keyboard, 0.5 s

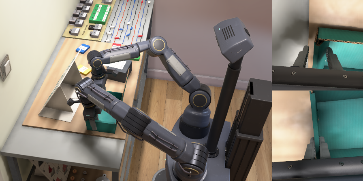R -93 1271 1385, 19 98 -1, -13 1 -99, 8. L -121 1274 1178, 19 98 -6, 13 3 99, 40. Base. Camera 1330, 4 67 75, 100 -6 0

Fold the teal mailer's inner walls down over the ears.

R> x8 L> d13 r7 s1 k9 q27 l2 z41
